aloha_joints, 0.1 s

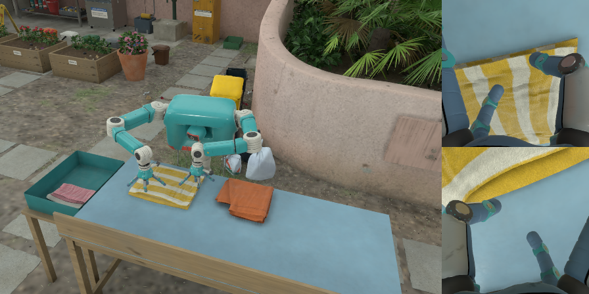R joints 86 52 -77 89 94 -85 43, 536 -221 907, 0 1 -100, 98 20 0, 45, tips 0 -29 123, 96 0 108, 0 29 124, -96 0 109. L joints 95 34 -82 97 94 -80 -76, 459 41 904, 3 0 -100, 92 39 2, 45, tips 0 29 123, 92 0 112, 0 -29 124, -95 0 110. Torso joints 392. Base. Camera 1906 287 2095, -84 -7 -54, -12 99 5
[1.660, 0.596, -1.433, 1.693, 1.634, -1.404, -1.318, 0.35, 0.000, 0.029, 0.123, 0.092, 0.000, 0.112, 0.000, -0.029, 0.124, -0.095, 0.000, 0.110, 1.506, 0.915, -1.340, 1.561, 1.641, -1.484, 0.752, 0.36, 0.000, -0.029, 0.123, 0.096, 0.000, 0.108, 0.000, 0.029, 0.124, -0.096, 0.000, 0.109, 0.392, 0.000, 0.000, 0.000]

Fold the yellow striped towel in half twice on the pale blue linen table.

[1.658, 0.613, -1.437, 1.801, 1.618, -1.399, -1.097, 0.36, 0.000, 0.029, 0.123, 0.096, 0.000, 0.108, 0.000, -0.029, 0.124, -0.097, 0.000, 0.108, 1.510, 0.879, -1.336, 1.550, 1.635, -1.490, 0.660, 0.36, 0.000, -0.029, 0.123, 0.095, 0.000, 0.109, 0.000, 0.029, 0.124, -0.096, 0.000, 0.109, 0.392, 0.000, 0.000, 0.000]
